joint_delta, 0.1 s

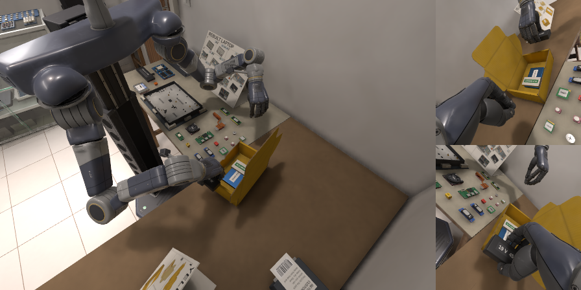R joints 42 40 -58 104 66 -94 -40, 416 -87 142, -1 0 -100, 17 98 -1, 37, tips 16 19 125, 21 71 126, 4 71 125, -13 70 121, -27 68 109. L joints 70 40 -51 105 74 -95 -41, 438 256 185, 8 -11 -99, -59 80 -14, 0, tips 14 -40 124, 21 -49 125, 4 -50 125, -12 -51 122, -28 -53 109. Torso joints 602. Base. Camera 648 -389 805, -32 53 -78, 87 50 -2

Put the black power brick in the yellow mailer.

R400540513445488549540485t500522495i500487497m500495499r501497500l500499500 L501500500500500500500500t501497499i501498500m500500500r500500500l500500500 B500500500
